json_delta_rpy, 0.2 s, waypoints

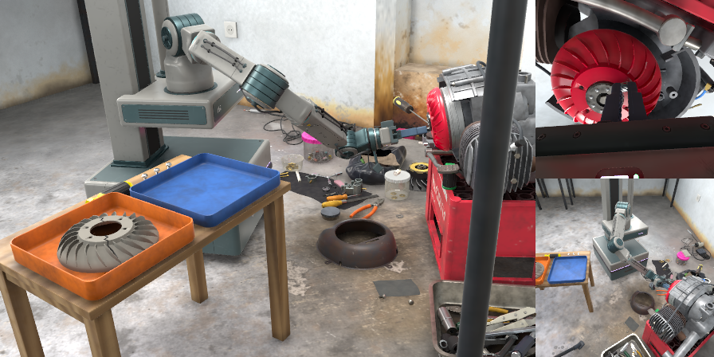R 757 12 371, 97 13 18, -5 91 -41, 8. Base. Camera 746 -1589 952, -25 87 -42, 97 25 -6

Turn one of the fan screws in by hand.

{"arm": {"position": {"x": 2.7, "y": 0.6, "z": -0.2}, "rotation": {"roll": 23.2, "pitch": 2.4, "yaw": 4.5}, "grip": 0.08}}
